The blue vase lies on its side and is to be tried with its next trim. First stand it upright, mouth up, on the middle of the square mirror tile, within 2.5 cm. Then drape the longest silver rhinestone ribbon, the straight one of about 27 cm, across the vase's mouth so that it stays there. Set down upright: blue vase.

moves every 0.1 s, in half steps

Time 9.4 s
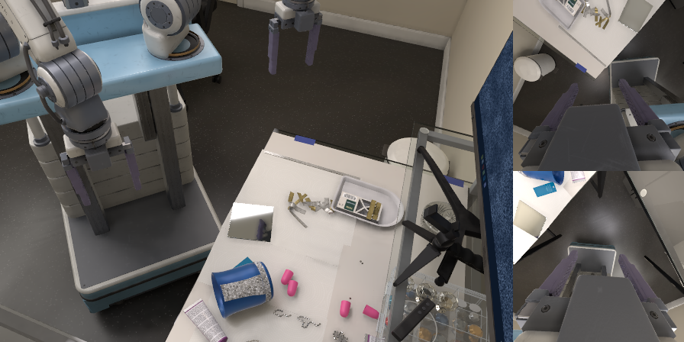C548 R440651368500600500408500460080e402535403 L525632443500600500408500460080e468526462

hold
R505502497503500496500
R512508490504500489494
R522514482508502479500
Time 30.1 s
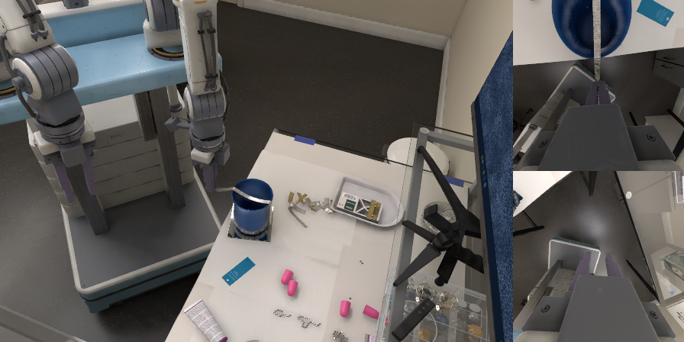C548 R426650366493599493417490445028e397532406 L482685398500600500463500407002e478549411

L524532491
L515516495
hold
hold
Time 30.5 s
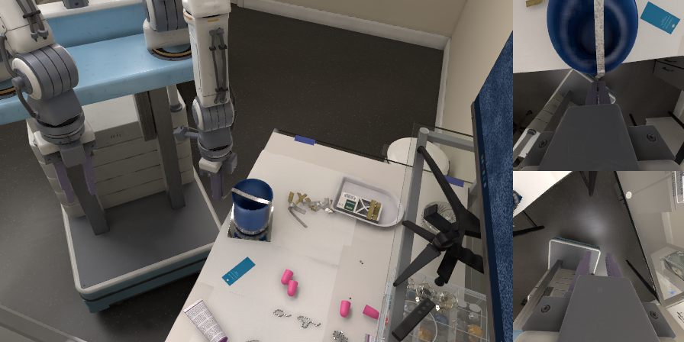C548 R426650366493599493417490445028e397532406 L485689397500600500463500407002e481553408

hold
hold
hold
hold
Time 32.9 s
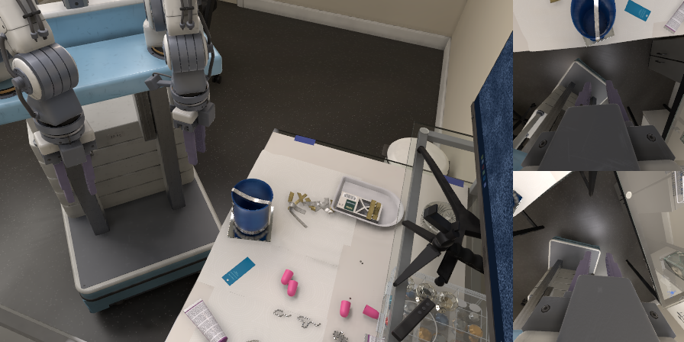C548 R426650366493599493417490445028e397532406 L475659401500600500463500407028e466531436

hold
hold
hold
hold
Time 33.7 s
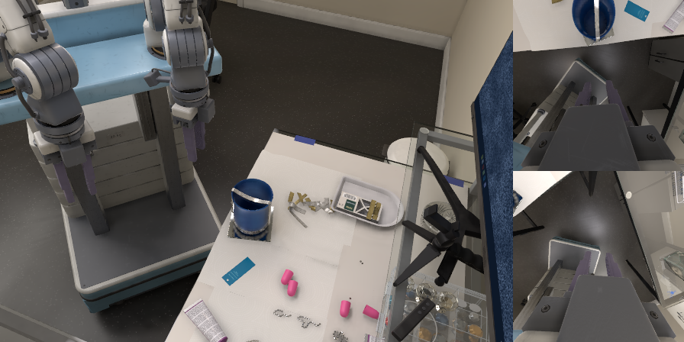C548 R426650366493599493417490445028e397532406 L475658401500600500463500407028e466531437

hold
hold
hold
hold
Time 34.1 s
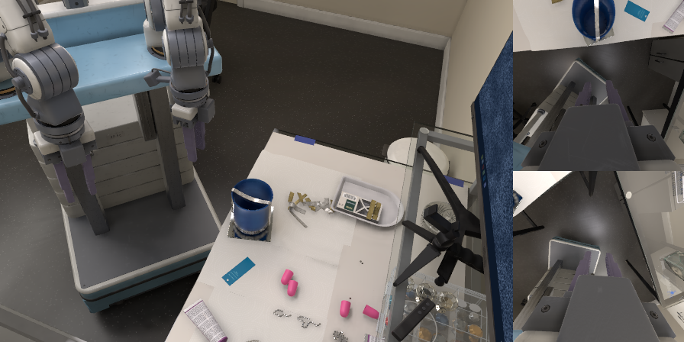C548 R426650366493599493417490445028e397532406 L475658401500600500463500407028e466531437

hold
hold
hold
hold
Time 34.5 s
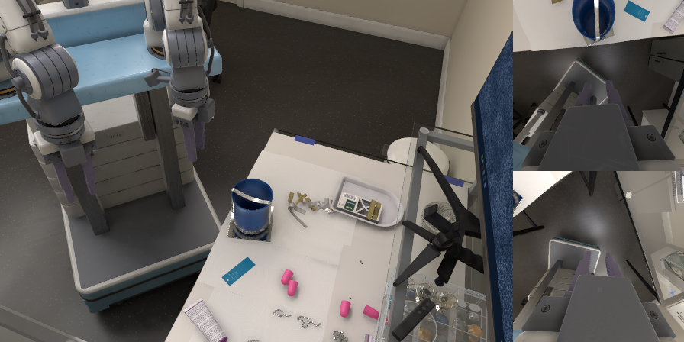C548 R426650366493599493417490445028e397532406 L475658401500600500463500407028e466531437

done
